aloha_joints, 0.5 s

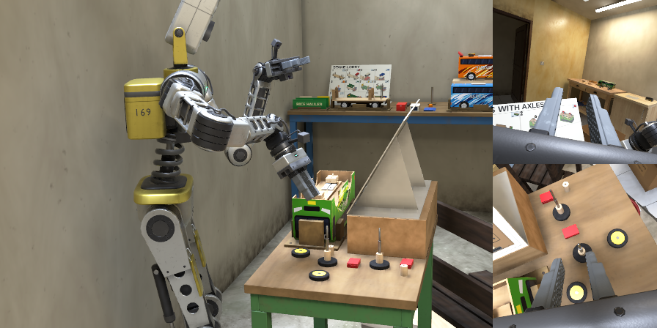R joints 62 74 -82 137 37 -87 -82, 388 -316 188, 49 -29 -82, -52 -86 0, 28. L joints 27 8 8 136 -108 69 -19, 410 97 505, 53 -82 22, -83 -55 -7, 31. Torso joints 471. Base. Camera 200 -2053 665, 1 98 -22, 100 -2 -4
[0.466, 0.134, 0.135, 2.379, -1.878, 1.200, -0.331, 0.28, 1.091, 1.285, -1.426, 2.387, 0.639, -1.518, -1.433, 0.26, 0.471, 0.000, 0.000, 0.000]

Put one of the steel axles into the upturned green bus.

[0.465, 0.134, 0.136, 2.380, -1.877, 1.199, -0.331, 0.28, 0.944, 1.208, -1.508, 2.119, 0.455, -1.282, -1.418, 0.26, 0.471, 0.000, 0.000, 0.000]
